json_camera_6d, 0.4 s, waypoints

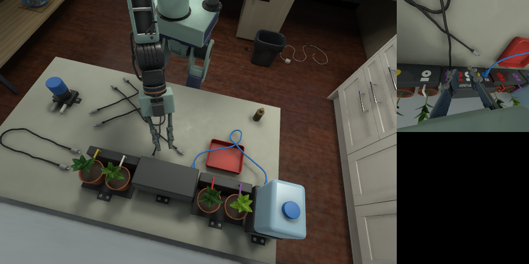R -116 37 664, 3 83 55, 97 -16 18, 27. Base. Camera 703, 8 -45 -89
{"arm": {"position": [-0.116, 0.037, 0.664], "rotation": [-0.237, -0.531, 0.814, 0.971, -0.159, 0.179], "gripper": 0.027}, "base": [0.000, 0.000, 0.000]}

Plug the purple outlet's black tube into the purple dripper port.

{"arm": {"position": [-0.077, 0.032, 0.676], "rotation": [-0.628, -0.359, 0.690, 0.729, -0.581, 0.361], "gripper": 0.027}, "base": [0.000, 0.000, 0.000]}
